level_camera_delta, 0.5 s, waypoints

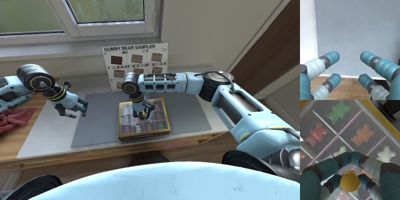R -27 504 242, 20 97 -16, -61 0 -79, 0, tips 18 -3 130, 19 7 131, -19 18 131, -19 -19 131. L -342 435 224, 0 100 0, 98 0 19, 27, tips 19 21 131, 19 -22 131, -19 -21 131, -19 21 131. Base. Camera 593, 0 83 56, 100 0 0

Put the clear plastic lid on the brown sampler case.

R500509500500501500501t500518489i500472481m500469483r500530485 L500500500500500500501t500500500i500500501m500500500r500500500 B500500500
